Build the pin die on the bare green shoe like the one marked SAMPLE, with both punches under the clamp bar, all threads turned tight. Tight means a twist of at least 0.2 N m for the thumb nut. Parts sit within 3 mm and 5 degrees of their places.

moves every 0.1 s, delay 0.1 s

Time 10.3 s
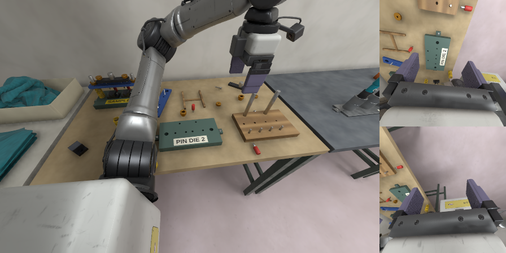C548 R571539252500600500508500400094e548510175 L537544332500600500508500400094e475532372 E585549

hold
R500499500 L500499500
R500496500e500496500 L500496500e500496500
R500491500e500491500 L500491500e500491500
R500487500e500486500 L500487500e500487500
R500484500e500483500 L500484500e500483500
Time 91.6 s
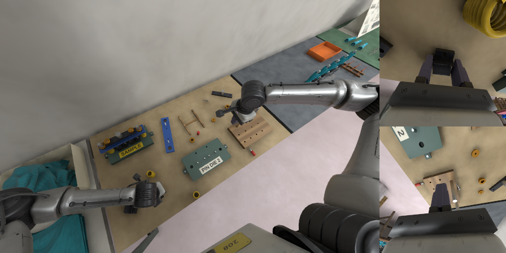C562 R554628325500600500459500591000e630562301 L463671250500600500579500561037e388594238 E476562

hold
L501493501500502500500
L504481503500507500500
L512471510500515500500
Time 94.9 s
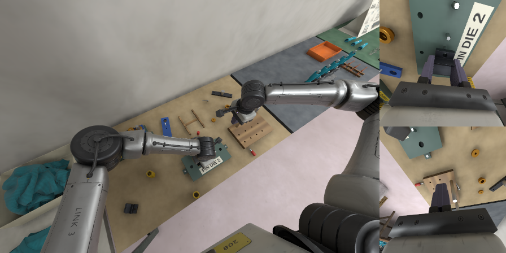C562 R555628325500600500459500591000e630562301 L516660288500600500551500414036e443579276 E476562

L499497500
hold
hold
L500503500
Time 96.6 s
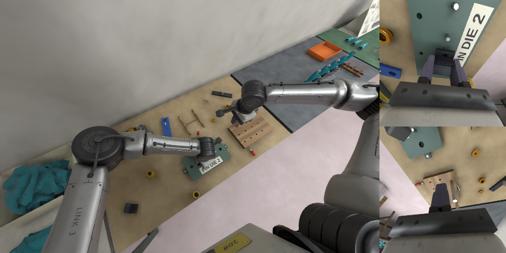C562 R555628325500600500459500591000e630562301 L516661288500600500551500414036e443580276 E476562

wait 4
L499499501
hold
hold
L499506501
L499512501
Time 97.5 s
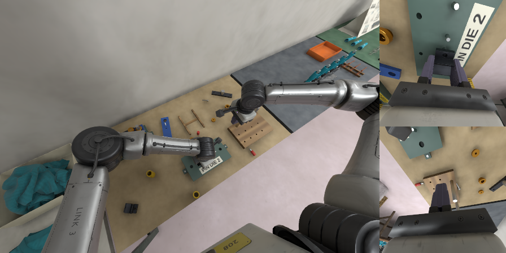C562 R555628325500600500459500591000e630562301 L516662288500600500551500414036e443580276 E476562

L499510501
hold
hold
L499500501500500500518
hold
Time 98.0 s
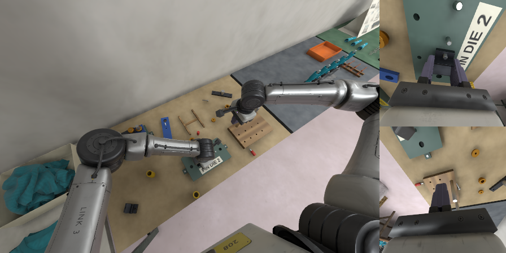C562 R555628325500600500459500591000e630562301 L516665288500600500551500414036e444582275 E476562

hold
hold
hold
hold
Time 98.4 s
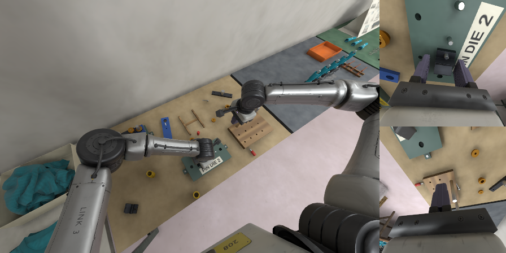C562 R555628325500600500459500591000e630562301 L516665288500600500551500414054e444582275 E476562

L501497499
L500485500e500487502
L498472499
L489463494501503499500
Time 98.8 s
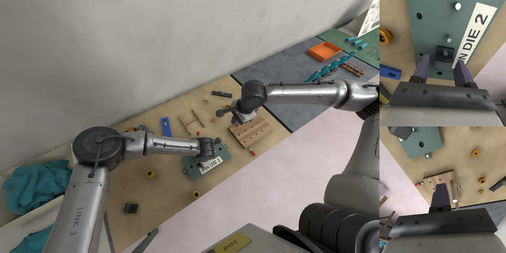C562 R555628325500600500459500591000e630562301 L516660288500600500551500414054e443580276 E476562

L478461487501506498500
L466468480501507498500
L459477475501507498500e455476485
L455485473500508497500
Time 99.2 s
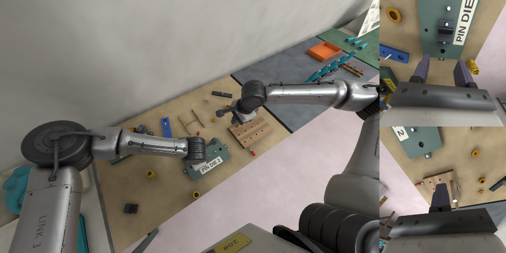C562 R555628325500600500459500591000e631562301 L505646281503600502543501410054e431569273 E476562

L454490473500509497500
L453494472501509497500
L452497471501510497500
L453500471501510497500e454492463
